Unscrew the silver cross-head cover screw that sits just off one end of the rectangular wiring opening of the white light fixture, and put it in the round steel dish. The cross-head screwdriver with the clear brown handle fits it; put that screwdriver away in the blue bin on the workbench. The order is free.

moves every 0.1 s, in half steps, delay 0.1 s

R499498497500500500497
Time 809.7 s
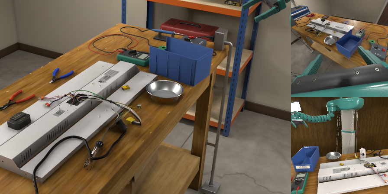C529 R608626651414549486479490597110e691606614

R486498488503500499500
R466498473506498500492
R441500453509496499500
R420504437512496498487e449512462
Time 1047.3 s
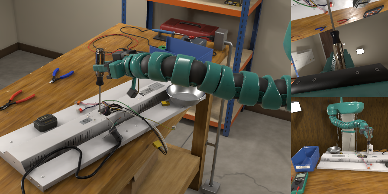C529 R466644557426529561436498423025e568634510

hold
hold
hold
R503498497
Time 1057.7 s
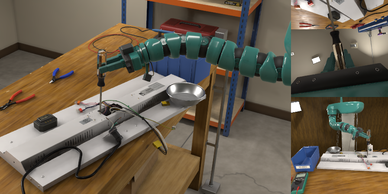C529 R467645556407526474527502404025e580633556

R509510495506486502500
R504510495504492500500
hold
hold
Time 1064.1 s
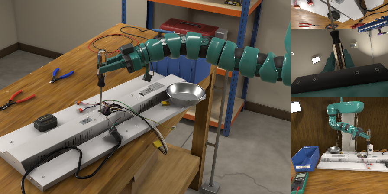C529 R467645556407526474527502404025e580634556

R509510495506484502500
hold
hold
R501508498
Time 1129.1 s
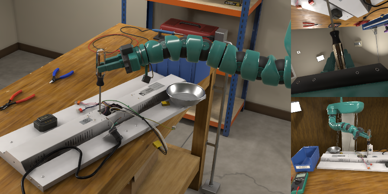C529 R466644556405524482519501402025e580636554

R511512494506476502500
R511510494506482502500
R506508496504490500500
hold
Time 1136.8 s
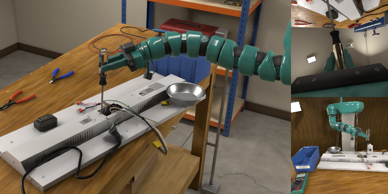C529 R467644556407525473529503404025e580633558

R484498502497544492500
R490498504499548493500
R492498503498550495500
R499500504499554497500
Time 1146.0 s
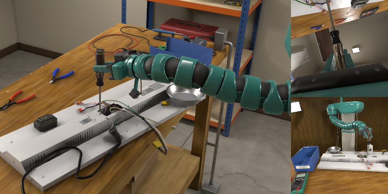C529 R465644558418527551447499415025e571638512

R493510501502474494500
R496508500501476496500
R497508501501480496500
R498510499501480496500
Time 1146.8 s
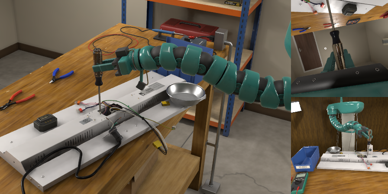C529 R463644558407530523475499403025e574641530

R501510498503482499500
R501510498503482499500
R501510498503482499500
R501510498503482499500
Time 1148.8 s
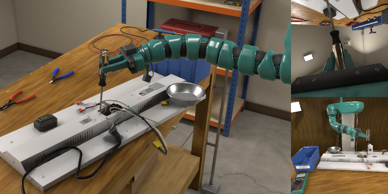C529 R468644555408519466535505407025e580634559

hold
hold
R504506500
R508504501
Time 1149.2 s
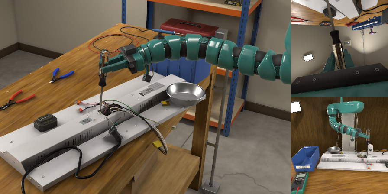C529 R468644555408519466535505407025e580634559

R508498501
R503490499
R490488498499512493500
R479490498497528490500
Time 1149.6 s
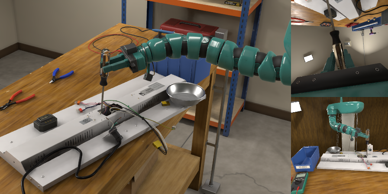C529 R468644556408521467534505406025e581635560

R479494498497540490500
R486498503497546492500
R490496504496546494500
R490496503498548495500
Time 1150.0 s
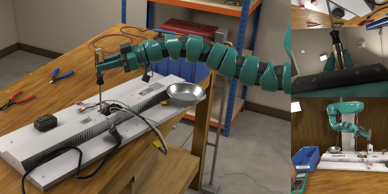C529 R464643556404528493507501400025e579637549

R495502502500552496500
R501500503501556498500e476508400
R506498502502558501500
R513496501501560507500e476494400
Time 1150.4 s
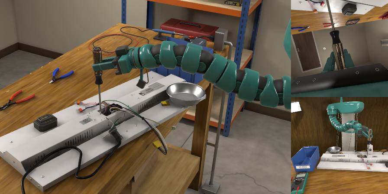C529 R463643558409530528471500404025e575641531

R520496497503560510500e477486398
R523494496502556512500e476468404
R526496495501550513500
R521492496501536513500
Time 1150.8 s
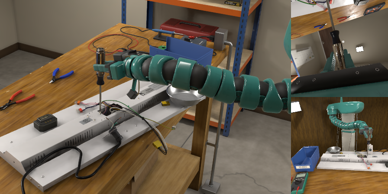C529 R466643558425524562436498423025e569637511

R513496494501518507500
R507494499
hold
hold
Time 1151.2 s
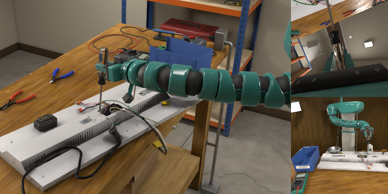C529 R468643557432521571427496431025e567632504

R503502497
R503506497
R504510500
R504512500
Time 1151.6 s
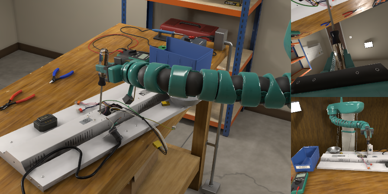C529 R468644557432521571427496431025e567632504

R500510500501496498500
R496508500500488496500
R490510503499480493500
R488510502499476491500e513522527
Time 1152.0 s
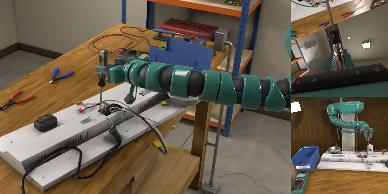C529 R468644557429522566431496427025e568635505

R488510502501474492500e510518530
R489510500501472492500
R491510501501472492500
R491510501500474494500
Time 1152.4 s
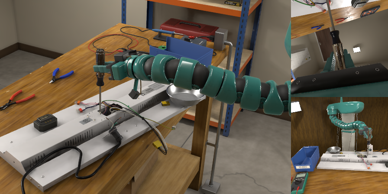C529 R465644557419526552446499416025e571638512

R493508501502476494500
R496508500501476496500
R497508501501478496500
R497510501501480496500
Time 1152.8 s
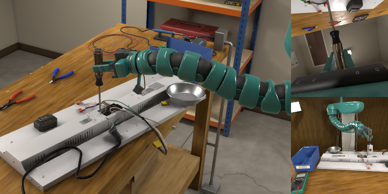C529 R464644558412529537461499408025e573641521

R498510499501480496500
R498510499501480498500
R498510499501482498500
R499508497503482499500
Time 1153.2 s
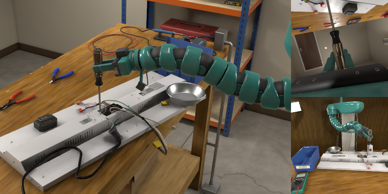C529 R463644558408529524474499403025e574642530

R499510497503482499500
R501510498503482499500
R501510498503482499500
R503508499503482499500
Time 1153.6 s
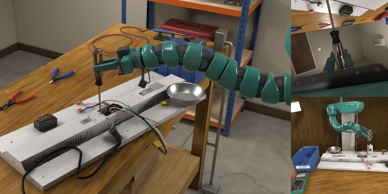C529 R463644557405529513486499401025e576641537

R503508497503482499500
R503508497503482499500
R504508495503480499500
R506508496502480501500
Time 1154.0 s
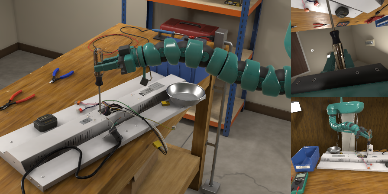C529 R464644557404527501499499400025e578639544

R507510494504480501500
R507510494504480500500
R509510495504480500500
R509510495504478500500
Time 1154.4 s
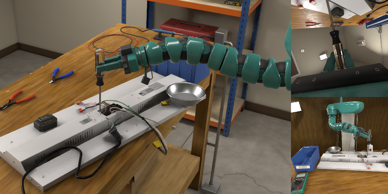C529 R465644556404524487513500401025e580637551

R509510493506474502500
R511510494506474502500
R511512494506478502500
R509510493506482502500
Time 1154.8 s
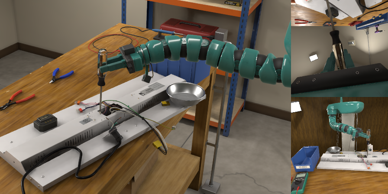C529 R467644556406520471530503405025e580636557

R506508496
hold
hold
hold
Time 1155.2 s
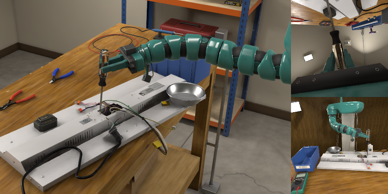C529 R468644555408519466535505407025e580634559

hold
R504506500
R508502501
R507496503
R502488501501502496500
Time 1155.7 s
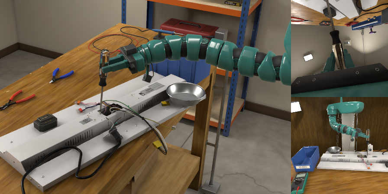C529 R468644555408519466535505407025e581635559

R490488498500516494500
R479492498497532490500
R479496498495540491500
R485498500497544492500
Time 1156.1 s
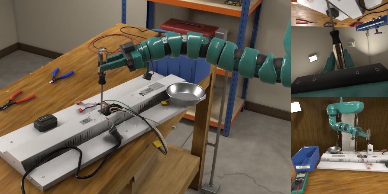C529 R466643556406524476525503403025e580635556

R490498504497546492500
R492496503498550495500
R497502503499554497500
R501500503502558501500e477510398
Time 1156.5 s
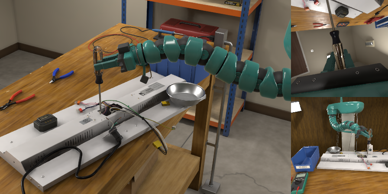C529 R463643557405530506493500400025e577640540

R508498501503560503500
R515496500501558507500e480494401
R520496497503558510500e476480400
R522494498502554512500e474464410
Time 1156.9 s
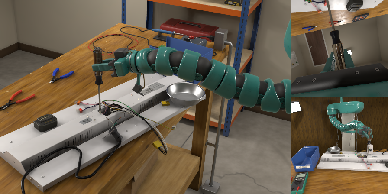C529 R464643558415528544454500411025e572640520

R526498495501548513500
R522494494502534512500
hold
R505494498499504502500
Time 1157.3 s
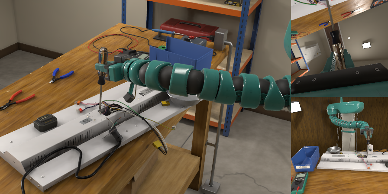C529 R468643557431521570428496430025e567633505

hold
hold
R503502499
R503506499502500501500
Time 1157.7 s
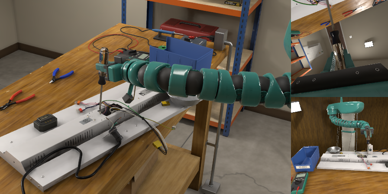C529 R468643557432521571427495432025e567632504

R504510500
R504512500
R500508500499494497500
R496508500498488495500
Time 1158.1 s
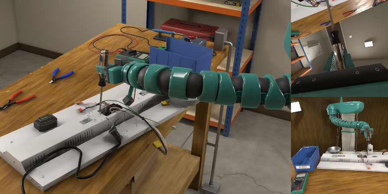C529 R468644557432520571427495432025e567634504

R491510501499482491500
R489510500500476489500e512518524
R489510500500472489500e513516531
R489508500501472492500
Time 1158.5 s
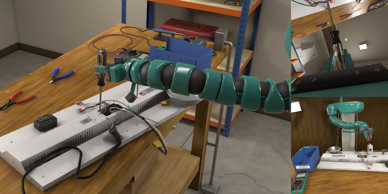C529 R467644558425523562436497423025e569637508

R489508500501474492500
R491508501500474494500
R494508500502474494500
R496508500501476496500
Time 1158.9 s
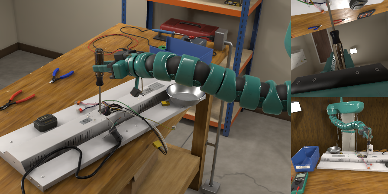C529 R464644558416527546452499412025e572640517

R497508501501478496500
R498508499501480496500
R498510499501480496500
R498508499501480498500
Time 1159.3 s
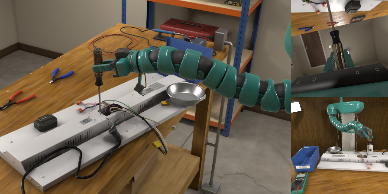C529 R463644558410529532466499406025e574642526

R501510498503482499500
R501508498503482499500
R501510498503482499500
R501508498503482499500
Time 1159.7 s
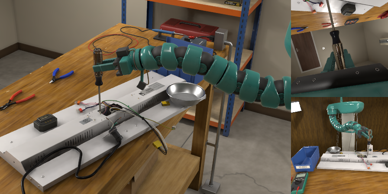C529 R463644557406529520479499402025e575642533

R501510498503482499500
R501508498503482499500
R501508496503482499500
R503508497503482499500
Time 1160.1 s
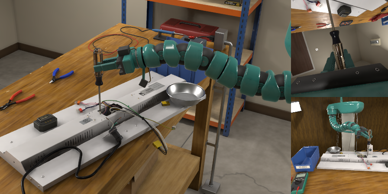C529 R464644557404528508491499400025e577641540

R504508495503480499500
R507508494504480500500
R507508494504480500500
R508510497504480500500
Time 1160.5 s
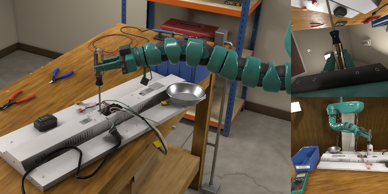C529 R464644557403526496504499400025e580638548

R509510495504480501500
R509510495504478501500
R510510491506474502500
R512510492506474502500
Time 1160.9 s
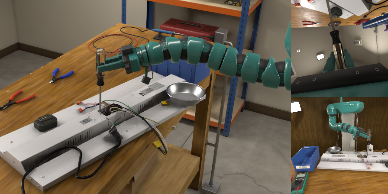C529 R466644556404522482519501402025e581637554

R511512494506478502500
R509510495506482502500
R506508496
hold
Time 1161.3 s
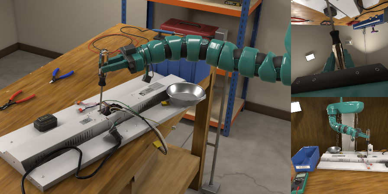C529 R468644555407518467534504406025e580634559

hold
hold
R504506500
R508502501
